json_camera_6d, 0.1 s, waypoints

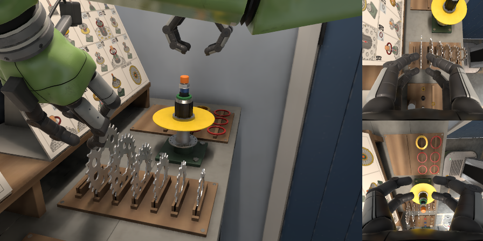R 34 -143 623, -2 91 41, 97 12 -22, 37, tips 18 -26 130, 18 26 131, -18 26 131, -18 -26 131. L -126 10 392, 13 56 82, 97 12 -23, 12, tips 18 14 146, 18 -14 147, -18 -14 147, -18 14 147. Base. Camera 300, 2 -91 -41
{"right": {"position": [0.034, -0.143, 0.623], "rotation": [0.249, -0.392, 0.886, 0.968, 0.116, -0.221], "gripper": 0.037, "thumb": [0.018, -0.026, 0.130], "index": [0.018, 0.026, 0.131], "middle": [-0.018, 0.026, 0.131], "ring": [-0.018, -0.026, 0.131]}, "left": {"position": [-0.126, 0.010, 0.392], "rotation": [0.223, -0.818, 0.531, 0.967, 0.115, -0.228], "gripper": 0.012, "thumb": [0.018, 0.014, 0.146], "index": [0.018, -0.014, 0.147], "middle": [-0.018, -0.014, 0.147], "ring": [-0.018, 0.014, 0.147]}, "base": [0.000, 0.000, 0.000]}

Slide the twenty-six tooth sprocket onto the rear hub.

{"right": {"position": [0.034, -0.143, 0.623], "rotation": [0.249, -0.392, 0.886, 0.968, 0.115, -0.221], "gripper": 0.038, "thumb": [0.018, -0.027, 0.131], "index": [0.018, 0.026, 0.131], "middle": [-0.018, 0.026, 0.131], "ring": [-0.018, -0.026, 0.131]}, "left": {"position": [-0.129, 0.015, 0.396], "rotation": [0.220, -0.817, 0.532, 0.968, 0.115, -0.223], "gripper": 0.012, "thumb": [0.018, 0.014, 0.146], "index": [0.018, -0.014, 0.147], "middle": [-0.018, -0.014, 0.147], "ring": [-0.018, 0.015, 0.147]}, "base": [0.000, -0.001, 0.000]}
